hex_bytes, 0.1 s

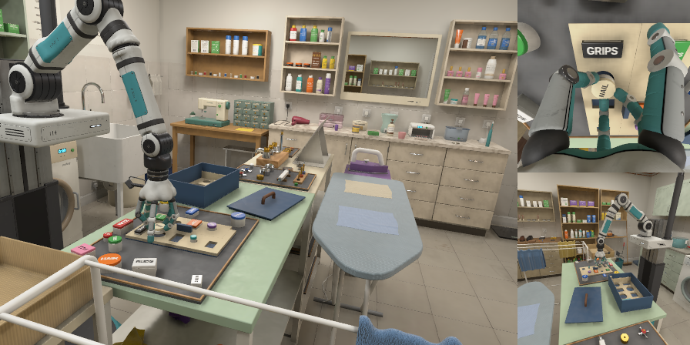R -276 468 999, 0 100 0, 94 0 34, 34, tips 0 -25 146, 91 -29 145, 15 20 146, -15 21 146, -89 -29 145. Base. Camera 519, 2 27 96, 100 -7 0

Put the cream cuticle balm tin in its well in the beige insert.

8007FD836800800800E008007F380D7E97FD7FD80080D80080080D800800800800800800800
